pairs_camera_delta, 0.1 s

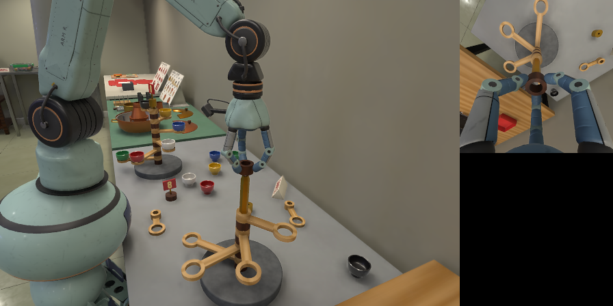R 36 25 599, 0 92 38, 78 -24 58, 30, tips 0 -23 146, 21 11 146, -19 11 146. Base. Camera 595, 2 -92 -40

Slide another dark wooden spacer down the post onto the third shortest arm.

position x=-1 y=+13 z=+6 rotation rx=-0.1 ry=+0.0 rz=+0.0 grip=-16 thumb thumb_x=+0 thumb_y=+9 thumb_z=-3 index index_x=-8 index_y=-7 index_z=-4 middle middle_x=+6 middle_y=-4 middle_z=-3
